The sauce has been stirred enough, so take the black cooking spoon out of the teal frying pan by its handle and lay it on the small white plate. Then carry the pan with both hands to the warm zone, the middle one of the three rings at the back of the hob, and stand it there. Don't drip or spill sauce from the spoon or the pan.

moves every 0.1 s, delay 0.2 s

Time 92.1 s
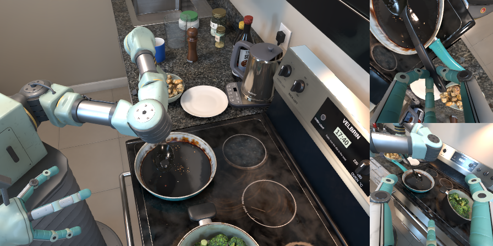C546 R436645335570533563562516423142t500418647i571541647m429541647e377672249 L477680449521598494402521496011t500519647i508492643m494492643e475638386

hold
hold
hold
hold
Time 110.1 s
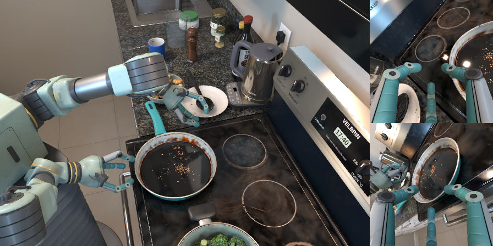C546 R452695391579549538458587474060t500462646i533519647m467519647e424628314 L510693439574559470467492406048t500532646i528484646m473484646e474615402

hold
L499499499
hold
hold
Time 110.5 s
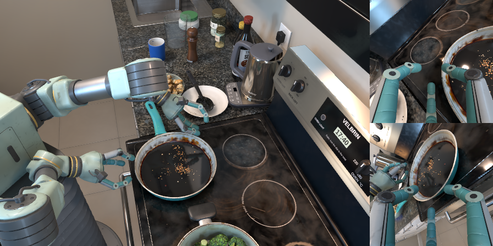C546 R451696393578551536454586477060t500462646i533519647m467519647e424631315 L510696435576558470470490405048t500532646i528484646m473484646e474616401

hold
hold
R498498499
R497497499
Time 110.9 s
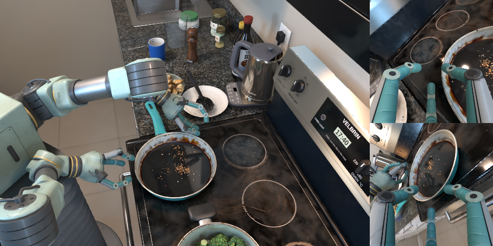C546 R451696393578551536454586477060t500462646i533519647m467519647e424631314 L510696435576558470470490405048t500532646i528484646m473484646e474616401

hold
hold
hold
R500503501e501509498 L498502498t500498500i498501500m501501500
